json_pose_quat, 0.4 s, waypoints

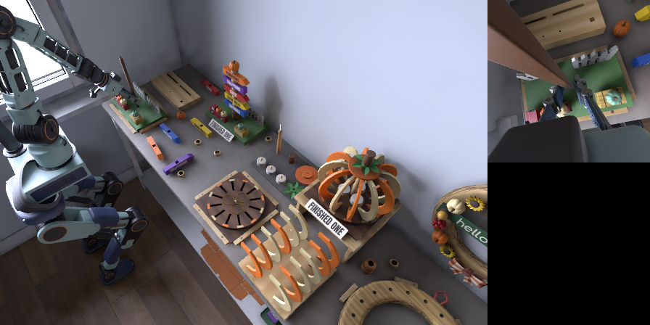R 435 139 73, 55 0 -84, 0 -100 0, 27. Base. Camera 90 -1091 1053, 39 49 -78, 77 -64 -1
{"arm": {"position": [0.435, 0.139, 0.073], "rotation": [0.000, -0.958, 0.000, -0.285], "gripper": 0.027}, "base": [0.000, 0.000, 0.000]}

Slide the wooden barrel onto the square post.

{"arm": {"position": [0.426, 0.138, 0.087], "rotation": [-0.001, -0.959, 0.000, -0.284]}}
